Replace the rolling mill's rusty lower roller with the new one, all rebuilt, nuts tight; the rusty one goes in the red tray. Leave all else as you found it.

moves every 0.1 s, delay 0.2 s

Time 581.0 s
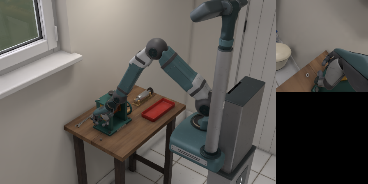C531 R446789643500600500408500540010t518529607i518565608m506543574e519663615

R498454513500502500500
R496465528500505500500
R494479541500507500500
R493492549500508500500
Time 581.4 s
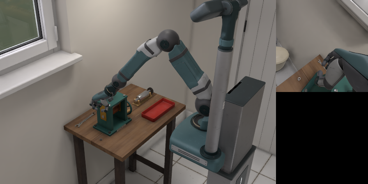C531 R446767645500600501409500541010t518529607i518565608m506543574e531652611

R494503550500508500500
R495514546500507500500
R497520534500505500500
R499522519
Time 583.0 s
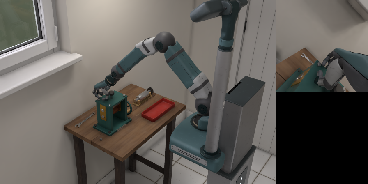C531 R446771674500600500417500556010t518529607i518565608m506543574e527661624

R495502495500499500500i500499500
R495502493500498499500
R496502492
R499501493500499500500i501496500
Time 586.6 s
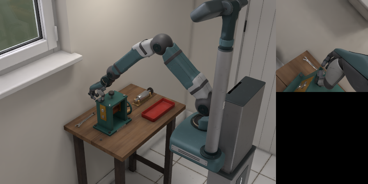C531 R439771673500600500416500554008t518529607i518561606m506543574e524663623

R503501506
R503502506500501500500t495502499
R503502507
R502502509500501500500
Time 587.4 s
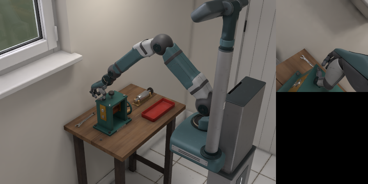C531 R441771677500600500417500556011t517528607i518564608m506543574e524664625

R518498486t503499500
R513501487500499500500t504498501
R503502491t503498501
R497502495
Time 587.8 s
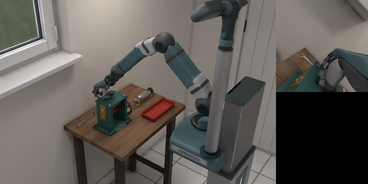C531 R446770675500600500417500556008t515531606i518564608m506543574e527661624

R496501495500499499500
R496501494500498499500
R497501494
R499501494500499500500i501496499
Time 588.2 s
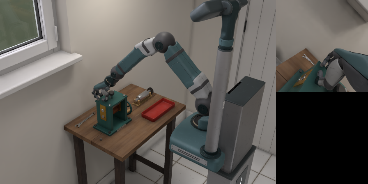C531 R445771673500600500417500555011t517529606i517567608m506543574e527661623

R501501493
R500500493500499500500i501495499
R498499495
R490499504i500495498
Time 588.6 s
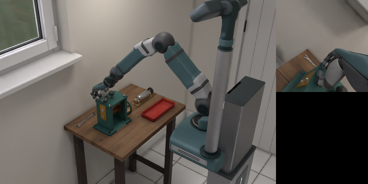C531 R444771670500600500416500554011t517529607i517567609m506543574e526661622

R483499512i500496498
R487501513i500499500
R496502509500501500500i499502501
R502501506i500502501
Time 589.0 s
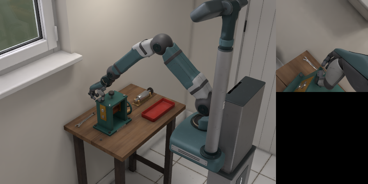C531 R439771673500600500416500554009t518528607i518562607m506543574e524663623

R503502506i500502500
R503502506500501500500t496502499
R502501507t494503499
R500500508500501500500t494504498
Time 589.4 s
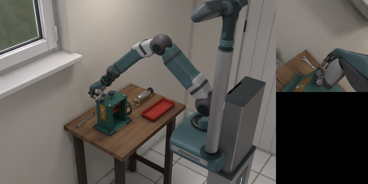C531 R440771674501600500416500554012t521527607i518564608m506543574e524664624

R498500508
R498500507500501500500t497505497
R502498504t500504498
R508498498
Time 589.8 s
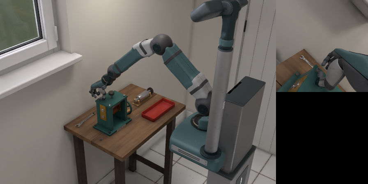C531 R440771678500600500417500556010t514529606i518565608m506543574e524664625

R511499493t502500500
R504501490t503498501
R496501489500498500500
R496501493
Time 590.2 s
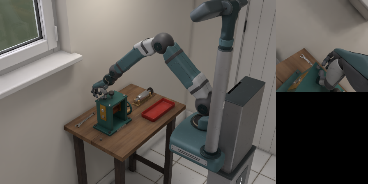C531 R443771676500600500417500556007t516532605i518565608m506543574e526663625

hold
hold
R500500501
R500500502
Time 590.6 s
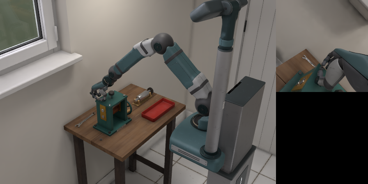C531 R442771674500600500416500555009t517530606i518565608m506543574e525662624

R504499506500502500500
R508499509
R509499504
R508500496
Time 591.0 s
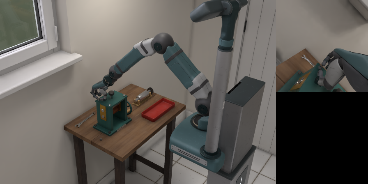C531 R443771675500600500417500556009t517530606i518565608m506543574e525662624

R505501492
R501502492
R497501495500499500500
R495501496
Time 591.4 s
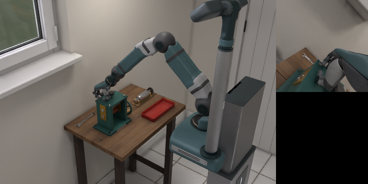C531 R446771674500600500417500556009t517530606i518565608m506543574e527661624

R495501495500499500500i500498500
R497500493500498500500
R499500493
R501501493i501496499
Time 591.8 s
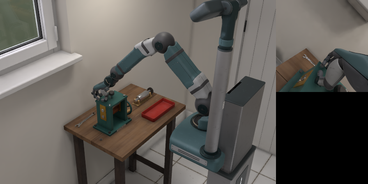C531 R444771673500600500417500555010t517530606i517567608m506543574e526661623

R500500492500499500500i501495498
R497499494i501494498
R490499504i501494498
R483500513
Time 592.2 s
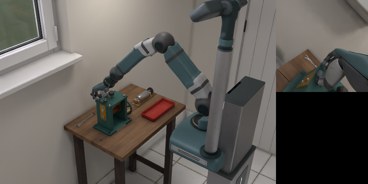C531 R443771670500600500416500554010t518530606i518566608m506543574e526660622

R487502513i500501500
R496502509500501500500
R503500506i499502501
R504500506
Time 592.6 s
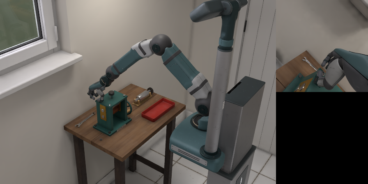C531 R438771673500600500416500554010t520528606i518563607m506543574e523664624

R503501506500501500500t495502499i500501500
R501500507t494503499
R499500508500501500500t493503499
R497500508t494504498
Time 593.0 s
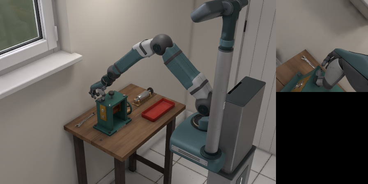C531 R441771675500600500416500555011t521527607i518564608m506543574e524664624

R498500506500501500500
R503498502
R512498495t502502499
R518499488t503500500
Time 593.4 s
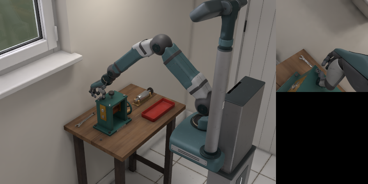C531 R440771678500600500417500556009t514530606i518564607m506543574e524664626

R513501488
R504502491500499500500t502498501
R497502495
R496501495i500499500
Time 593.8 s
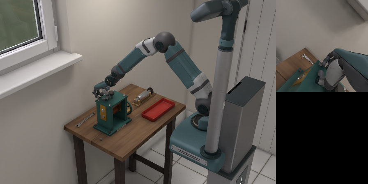C531 R446771674500600500417500556009t516531606i518565608m506543574e527661624

R496501494500499500500i500498500
R497501494
R500501494500499499500
R501500493500498499500i500496499
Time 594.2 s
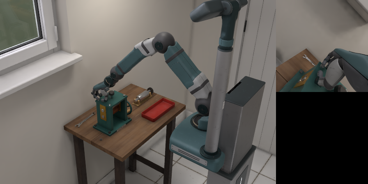C531 R444771672499600500416499555011t517529606i517567608m506543574e526661623

R500500493i501495499
R497499495500499500500i501494498
R490499504i501494498
R483500512
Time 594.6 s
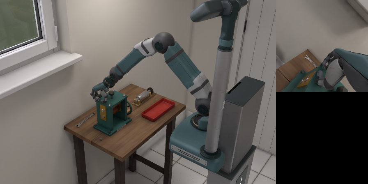C531 R443771670500600500415500553011t517529606i517566609m506543574e526660622

R487502513500501500500i500501500
R496502509
R503500506
R503501506500501500500t497503499
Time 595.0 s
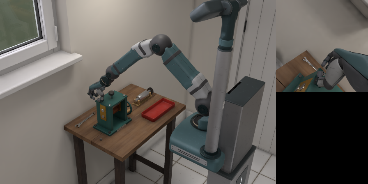C531 R439771673500600500416500554011t519527607i518563607m506543574e523664624

R503501506i500501500
R501500507500501500500t495504498
R499500508
R498500508500501501500t495505497
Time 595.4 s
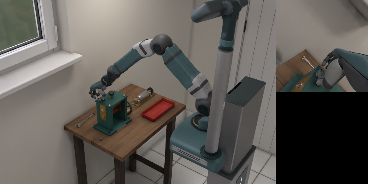C531 R441771675501600500416500555012t521527608i518564607m506543574e524664624

R498500507
R502498503500501500500t500504498
R512498495t501503499
R518499488
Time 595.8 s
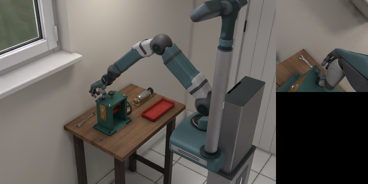C531 R440771678500600500417500556009t515530605i518565607m506543574e524664626

R513501488t502498501
R504501491500499500500
R497502495
R496501495500499499500t501498501i500499500
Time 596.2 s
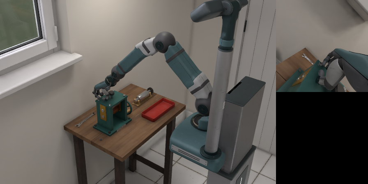C531 R446771674499600500417499556008t516531605i518565607m506543574e527661624

R496501494500499499500i500498500
R497501494500499499500
R499501494500499500500i500496499
R501501493500499500500
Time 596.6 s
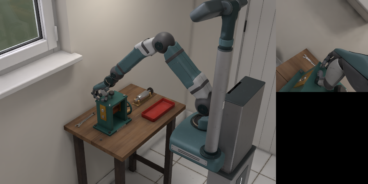C531 R444771672500600500416500555011t517529606i517567608m506543574e526661623

R500500493i501495499
R498499494500499499500
R494499500500499500500i501494498
R491499507
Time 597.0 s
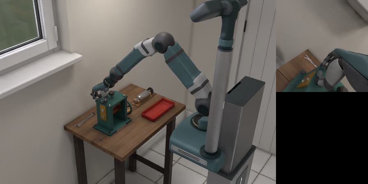C531 R443771670500600500416500554011t518529606i517566608m506543574e526660622

R496501511500501500500i500500499
R503502511500502500500i500502501
R504500507i499503501
hold
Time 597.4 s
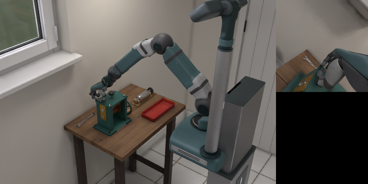C531 R441771673500600500416500554009t518529606i518562607m506543574e525662623

hold
hold
R503499503500501500500
R506499506
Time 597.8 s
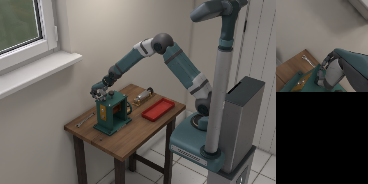C531 R442771674500600500416500555010t517529606i518565608m506543574e525662624

R508499503500501500500
R508499499
R505500494
R502502491500499500500
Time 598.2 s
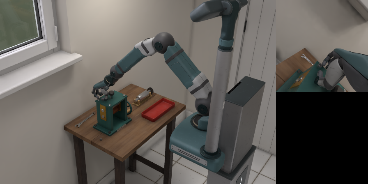C531 R445771675500600500417500556010t517529606i518565608m506543574e526662624

R498501491500498500500
R497501490
R494500490500498500500i501495498
R493499492500498499500
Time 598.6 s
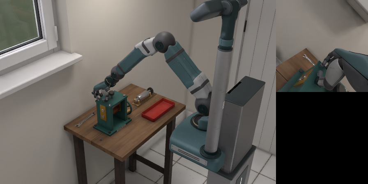C531 R445771672500600500416500555012t517529606i517569609m506543574e527660623

R493499503i501493498
R496500513500501500500
R505501514500503501500i500499500
R513500507500503501500i500502500
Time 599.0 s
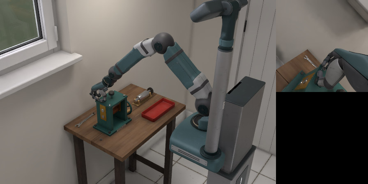C531 R442770672501600500416500554009t518529606i518563607m506543574e526661622

R511499498500501500500i500502501
R504501492500499500500
R498502491500498500500
R497501491500498499500
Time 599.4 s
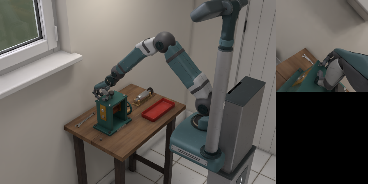C531 R446771674500600500417500556011t517529606i518566608m506543574e527661623

R495500490500498499500i501496498
R493500491500498500500i501494498
R493500502i501493497
R495499514500501500500
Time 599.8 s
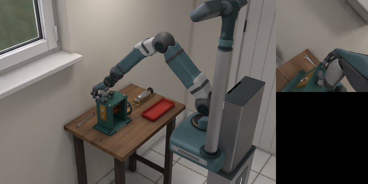C531 R444771671500600500416500554012t517529606i517568609m506543574e526660622

R505500514500503500500i500499500
R513500507i500501501
R511499498i500502501
R504501492500499500500
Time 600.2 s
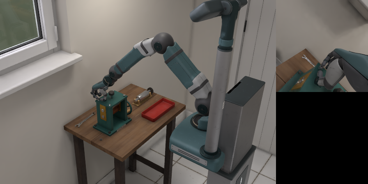C531 R444771674500600500417500556009t518529606i518563607m506543574e526662624

R498502491
R496501491500498500500
R494500492i500496499
R492500493500498499500i501494498
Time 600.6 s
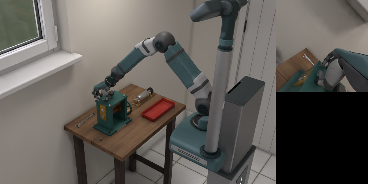C531 R445771673500600500417500555012t517529606i517569609m506543574e527660623

R491500497i501494498
R492500503i501495498
R498500508500501500500i500499500
R504500510500502501500i500501501
